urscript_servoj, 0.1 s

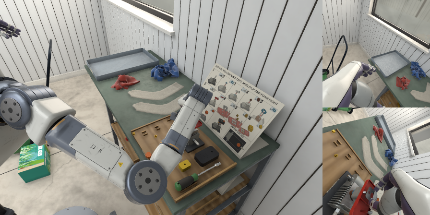R joints -27 61 43 95 88 -66 -69, 432 -603 179, 28 -29 -92, 72 69 0, 10, tips 15 30 124, 15 64 126, 6 45 63, -10 42 56, -22 41 51. L joints 47 71 -15 121 80 -73 85, 518 273 437, 25 -72 -64, -91 -41 11, 96, tips 15 12 123, 21 -106 124, 4 -106 125, -13 -107 122, -28 -104 102. Torso joints 789. Camera -219 -630 739, 75 18 -63, 23 -97 0
servoj([-0.4783, 1.0713, 0.7484, 1.6538, 1.5282, -1.1537, -1.2047]) # right
rq_move(229) # right
set_thumb([0.015, 0.030, 0.124]) # right
set_index([0.015, 0.064, 0.126]) # right
set_middle([0.006, 0.045, 0.063]) # right
set_ring([-0.010, 0.042, 0.056]) # right
set_little([-0.022, 0.041, 0.051]) # right
servoj([0.8237, 1.2404, -0.2630, 2.1192, 1.3923, -1.2702, 1.4866]) # left
rq_move(0) # left
set_thumb([0.015, 0.012, 0.123]) # left
set_index([0.021, -0.106, 0.124]) # left
set_middle([0.004, -0.106, 0.125]) # left
set_ring([-0.013, -0.107, 0.122]) # left
set_little([-0.028, -0.104, 0.102]) # left
set_torso([0.789])

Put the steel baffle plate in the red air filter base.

servoj([-0.4871, 1.0558, 0.7567, 1.6663, 1.5193, -1.1497, -1.2211]) # right
rq_move(255) # right
set_thumb([0.015, 0.040, 0.122]) # right
set_index([0.016, 0.055, 0.123]) # right
set_middle([0.006, 0.045, 0.062]) # right
set_little([-0.021, 0.041, 0.051]) # right
